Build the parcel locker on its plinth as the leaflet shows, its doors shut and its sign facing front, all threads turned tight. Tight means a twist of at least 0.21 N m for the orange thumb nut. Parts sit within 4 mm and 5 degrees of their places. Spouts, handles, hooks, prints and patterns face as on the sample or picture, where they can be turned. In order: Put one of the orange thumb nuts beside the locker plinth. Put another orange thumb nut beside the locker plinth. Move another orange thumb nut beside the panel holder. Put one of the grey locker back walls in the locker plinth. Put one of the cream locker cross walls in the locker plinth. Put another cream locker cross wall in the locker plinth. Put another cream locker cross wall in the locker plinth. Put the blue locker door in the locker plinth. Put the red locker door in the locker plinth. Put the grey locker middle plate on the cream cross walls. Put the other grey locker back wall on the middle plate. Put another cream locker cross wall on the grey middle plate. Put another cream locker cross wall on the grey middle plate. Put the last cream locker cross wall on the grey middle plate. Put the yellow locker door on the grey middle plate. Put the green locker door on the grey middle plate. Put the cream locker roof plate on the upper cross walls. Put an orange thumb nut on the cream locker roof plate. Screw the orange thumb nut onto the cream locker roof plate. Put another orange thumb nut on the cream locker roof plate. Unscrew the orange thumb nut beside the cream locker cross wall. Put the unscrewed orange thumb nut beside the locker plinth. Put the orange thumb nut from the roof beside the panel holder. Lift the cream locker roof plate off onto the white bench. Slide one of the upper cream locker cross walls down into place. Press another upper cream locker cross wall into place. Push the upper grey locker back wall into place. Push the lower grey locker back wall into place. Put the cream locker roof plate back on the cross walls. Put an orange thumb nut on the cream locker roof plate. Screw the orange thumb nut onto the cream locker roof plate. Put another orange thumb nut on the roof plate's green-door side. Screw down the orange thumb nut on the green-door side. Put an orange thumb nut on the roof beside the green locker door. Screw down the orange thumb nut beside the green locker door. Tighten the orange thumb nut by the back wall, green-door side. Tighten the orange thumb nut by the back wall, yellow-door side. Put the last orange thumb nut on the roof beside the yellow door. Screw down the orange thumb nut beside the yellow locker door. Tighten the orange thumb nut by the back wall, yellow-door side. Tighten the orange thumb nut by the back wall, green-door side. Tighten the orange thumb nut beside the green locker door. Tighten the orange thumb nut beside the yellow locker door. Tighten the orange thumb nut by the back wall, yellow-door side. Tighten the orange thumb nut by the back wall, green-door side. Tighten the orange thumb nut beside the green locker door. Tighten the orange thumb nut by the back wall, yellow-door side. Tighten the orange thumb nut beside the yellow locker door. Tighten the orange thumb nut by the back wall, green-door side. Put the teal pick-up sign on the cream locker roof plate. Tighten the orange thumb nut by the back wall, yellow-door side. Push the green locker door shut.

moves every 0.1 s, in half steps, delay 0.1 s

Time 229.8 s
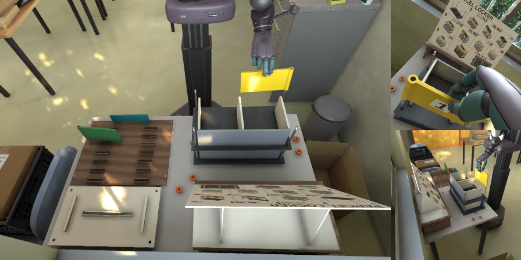C556 R560646412512599495491496400003t514538625i524555626m506556625r490542556l478542551e517516452

R498498502
hold
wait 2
R500500502500500506500
R504502502500500510500
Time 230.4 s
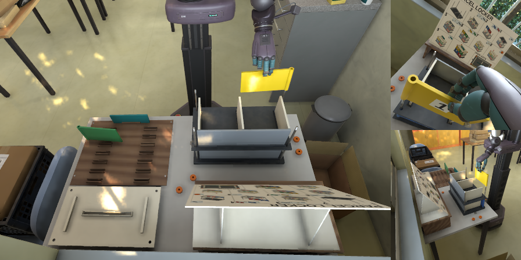C556 R560646412511599495491496400003t514538625i524555626m506556625r490542556l478542551e517516452

R504512502500500510500
R502518502t501514496i498491497m500492496r500501499
R498516502
R498508502
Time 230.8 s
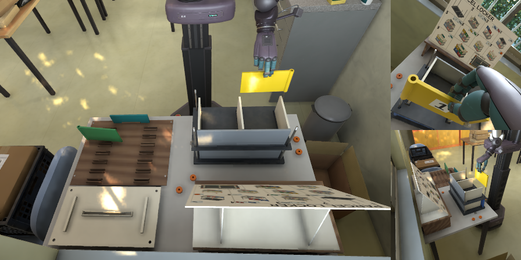C556 R561648412506600495491496400003t514537625i524554626m506556625r490543556l478542551e520519451

hold
hold
hold
R500498500506504504500
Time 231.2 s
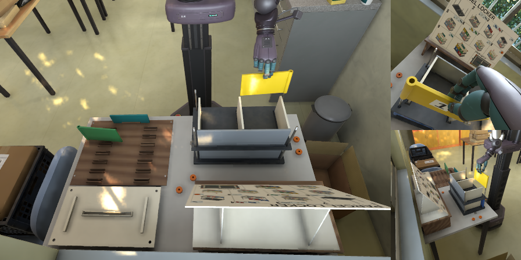C556 R561649412506600495491496400003t514537625i524554626m506556625r490543556l478542551e520519451

R504502498510508506500
R504518500510508506500
R504540502506506504500
R500566502
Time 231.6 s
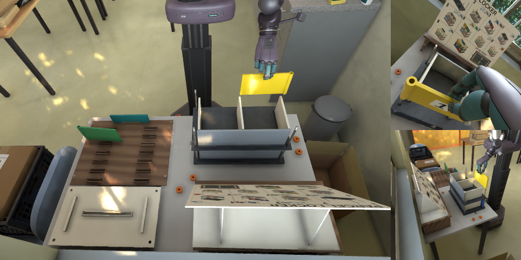C556 R561652411503600500487500401003t513537625i524554626m506556625r490543556l478542551e522521449

R498588502
R498598502
R498598504
R498580504t503515495i498493497
